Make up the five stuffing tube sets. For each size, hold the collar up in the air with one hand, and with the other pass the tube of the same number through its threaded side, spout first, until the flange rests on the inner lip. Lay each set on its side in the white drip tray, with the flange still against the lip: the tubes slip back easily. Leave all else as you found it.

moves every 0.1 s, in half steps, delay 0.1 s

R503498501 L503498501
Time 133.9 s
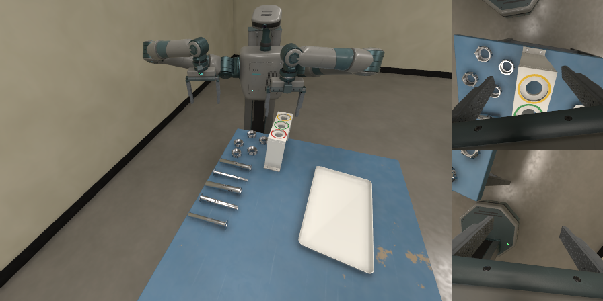C543 R466631487500600500400500507128e399580535 L559633454500600500600500493128e642579467

R503496501 L503496501
R503488501e501490497 L503490501e499494498
R501478504e501480497 L501478504e499482498
R501466504e501468497 L501466504e499470498
R501454504e501458497 L501454504e499458498
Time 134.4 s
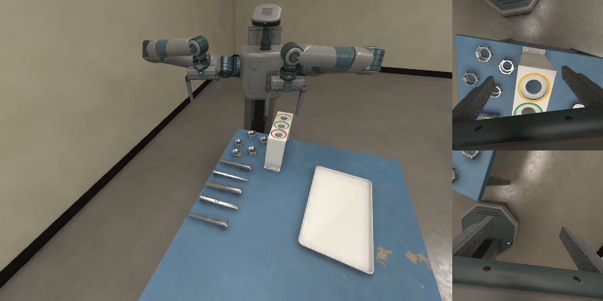C543 R466629487500600500400500507128e399579535 L559631453500600500600500493128e642578467

R503444501e503448497 L501444502e497450499
R503432501e503442497 L503434501e498444501
R503432501e503442497 L503434501e498444501
R503438503e502446495 L503440501e499448498
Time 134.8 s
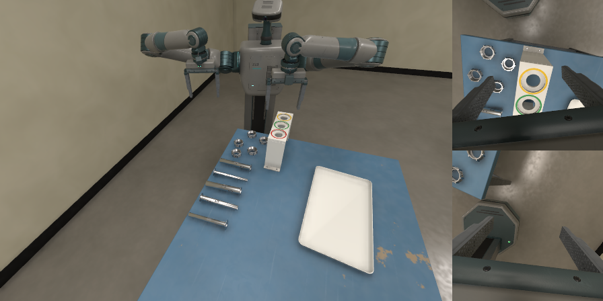C543 R466621487500600500400500507128e399571535 L559622453500600500600500493128e642570467

R503440503e500444496 L503442503e499446498
R503442501e500442496 L501442502e499444498
R501440502e501440497 L501440504e499442498
R501440502e501440497 L501438504e499442498
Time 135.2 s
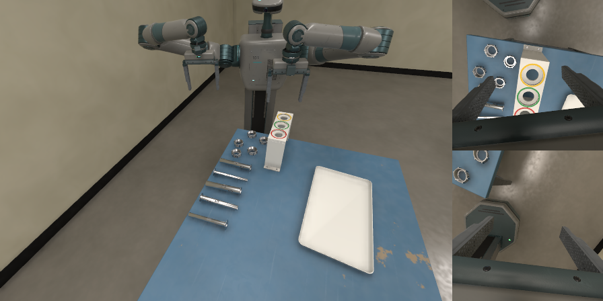C543 R467611487500600500400500507128e399562535 L559613453500600500600500493128e642561467

R501438504e501440497 L503438503e499442498
R503436503e501440497 L503438501e499442498
R503436503e503440497 L503438501e499442498
R503438501e502442495 L503440501e499444498
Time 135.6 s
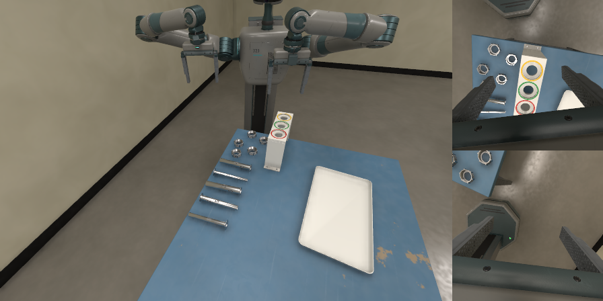C543 R466602487500600500400500507128e399553535 L559603454500600500600500493128e642551467

R503438501e502440495 L503438501e499444498
R503438501e500440496 L503438503e499444498
R503438503e501438497 L501438504e499442498
R503438503e501440497 L501438504e499442498
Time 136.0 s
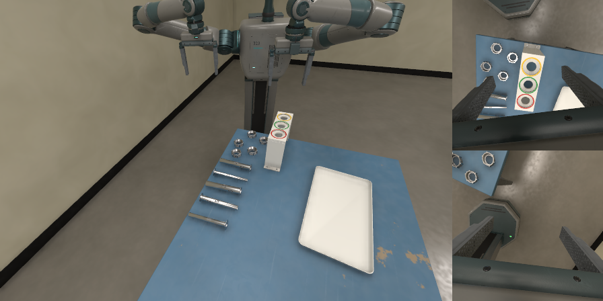C543 R466592487500600500400500507128e399543535 L559594453500600500600500493128e642542467

R503440503e501440497 L503440501e497444499
R503440501e501444497 L503442501e499446498
R503440501e501444497 L503442501e499446498
R503440501e500444496 L503440503e499446498
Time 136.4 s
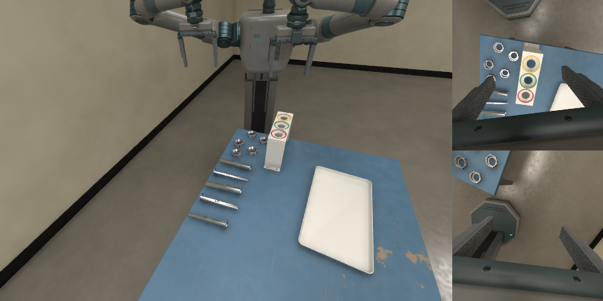C543 R467583487500600500400500507128e399534535 L559585453500600500600500493128e642533467

R503440503e500442496 L503440503e499444498
R501440504e501440497 L503438503e499442498
R501440504e501440497 L503440503e499442498
R501444504e501442497 L501444504e499444498
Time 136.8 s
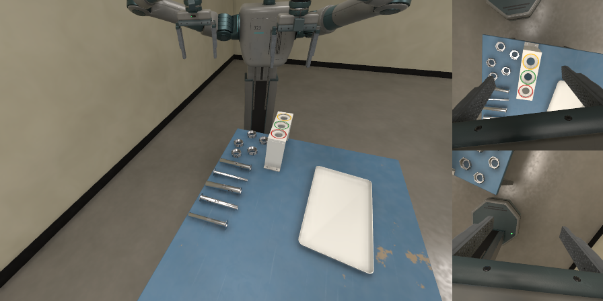C543 R466574487500600500400500507128e399524535 L559575453500600500600500493128e642523467

R503452503e500446496 L501454504e499450496
R503464503e500460496 L501464502e499464496
R503476501e500474496 L503478501e499478498
hold
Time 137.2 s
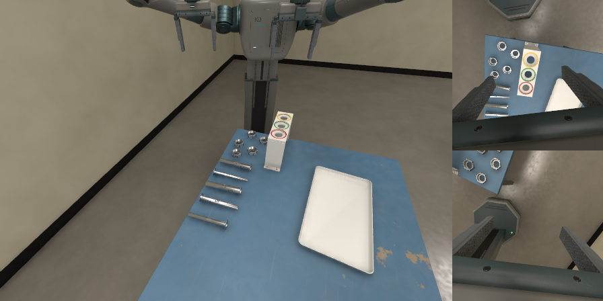C543 R466567487500600500400500507128e399516535 L559568454500600500600500493128e642515467

hold
hold
hold
hold
R503496503 L503496503 B500496503
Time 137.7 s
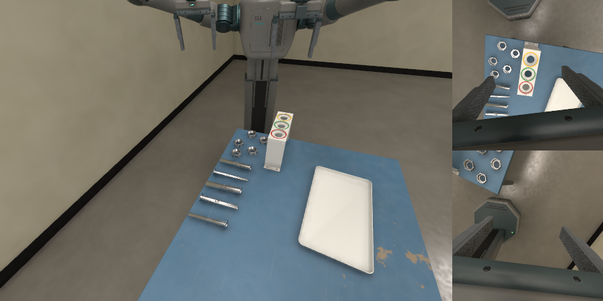C543 R466566487500600500400500507128e399514535 L559568453500600500600500493128e642513467

B500490509
B499483515
B499476521
B499468527
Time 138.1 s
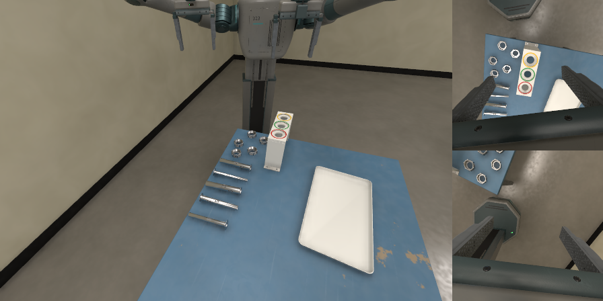C543 R465566484500600500400500504128e396514532 L559567454500600500600500496128e641513469

B500461534
B500456539
B500450544
B500445548
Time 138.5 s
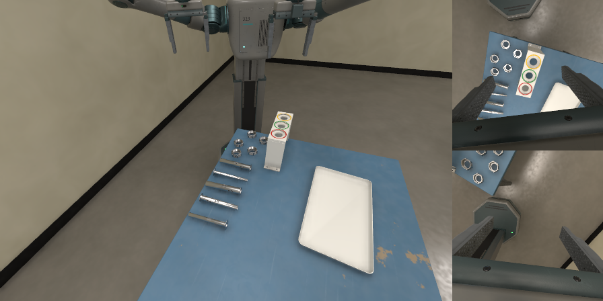C543 R459566477500600500400500494128e387514518 L555567456500600500600500506128e636513479

B500441552
B500437555
B500434558
B500431560
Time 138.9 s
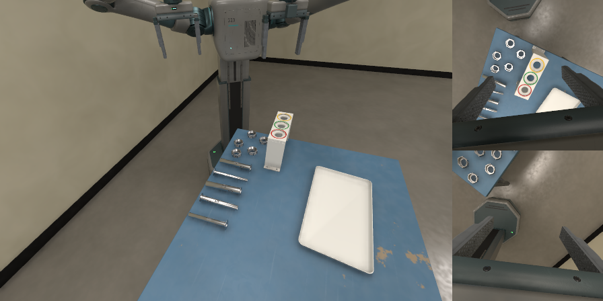C543 R451566465500600500402500478128e374514495 L549567459500600500598500522128e626513493

B501430561
B501429562
B501429562
B501430562
